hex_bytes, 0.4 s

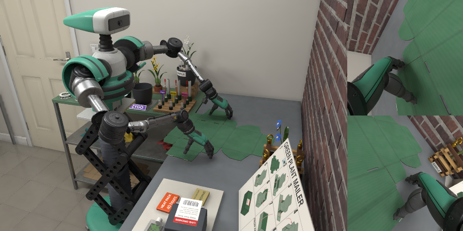R 87 779 1139, -11 99 0, 99 11 -3, 96, tips 15 -13 123, 21 104 125, 4 106 125, -13 107 122, -28 101 104. L 248 781 1526, -3 95 31, -95 -12 27, 96, tips 15 12 123, 21 -106 124, 4 -106 125, -13 -107 122, -27 -101 104. Base. Camera 1650, -2 45 89, 100 4 0

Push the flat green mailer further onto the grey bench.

74F7A98108017F380C0008008008008008008008008008008008008008008008008C38247C7800800800005800800800800800800800800800800800800800800800800800800
